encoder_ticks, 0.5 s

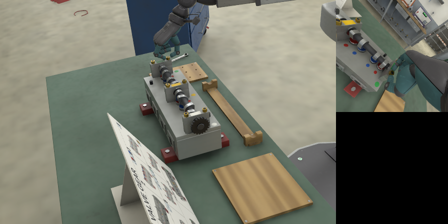R joints 22 87 114 20 -56 -36, 702 -201 148, -2 -2 -100, 99 12 -2, 3, tips 18 31 104, 18 64 105, 7 35 84, -8 31 77, -18 32 69. Torso joints 711. Base. Camera 1052 1185 850, -19 -81 -55, -95 30 -12
2303,3033,114,2270,1415,1634,3,18,31,104,18,64,105,7,35,84,-8,31,77,-18,32,69,711,0,0,2048

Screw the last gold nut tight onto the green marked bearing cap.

2342,3038,225,2457,1010,948,3,18,31,104,17,64,105,6,36,86,-8,30,77,-18,32,70,711,0,0,2048
